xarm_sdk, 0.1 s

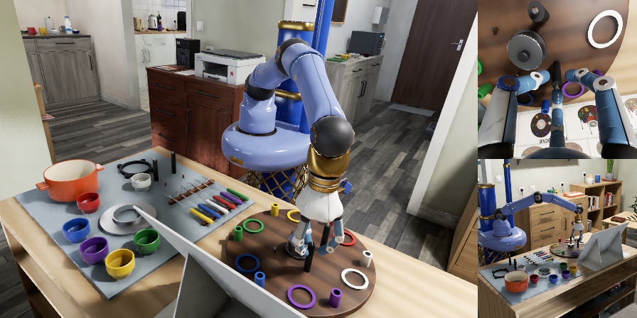R 490 451 89, 0 2 -100, 67 74 1, 27, tips 0 -21 146, 19 10 146, -18 10 146. Base. Camera 997 621 531, -72 -54 -44, -62 79 6
arm.set_servo_cartesian([489.8, 450.8, 89.2, 179.2, -0.5, 137.6])
arm.set_gripper_position(159)
arm.move_thumb(0.0, -21.4, 146.2)
arm.move_index(19.0, 10.5, 146.2)
arm.move_middle(-18.1, 10.3, 146.1)
base.move(0.0, 0.0, 0.0)

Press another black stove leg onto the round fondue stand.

arm.set_servo_cartesian([489.1, 450.5, 88.9, 179.2, -0.5, 137.6])
arm.set_gripper_position(166)
arm.move_thumb(0.0, -21.6, 146.2)
arm.move_index(19.2, 10.5, 145.6)
arm.move_middle(-18.2, 10.1, 145.9)
